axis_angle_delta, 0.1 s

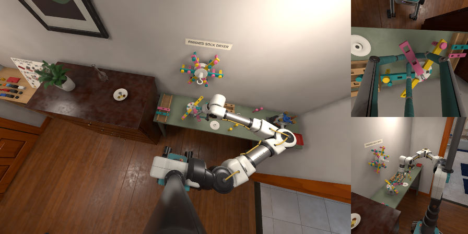R 460 -105 940, 4 24 -97, 45 86 23, 24, tips 0 -17 198, 20 13 200, -14 6 197. Base. Camera 61 4 1855, 35 8 -93, 21 -98 0

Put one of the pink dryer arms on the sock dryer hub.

position: 0.0 0.0 -0.6; rotation: 0.25 -0.44 -0.86 0.1; gripper: 0.9; thumb: 0.0 0.6 -0.2; index: -1.4 -1.0 -0.5; middle: 0.7 0.0 -0.2
base: 0.0 0.0 0.0
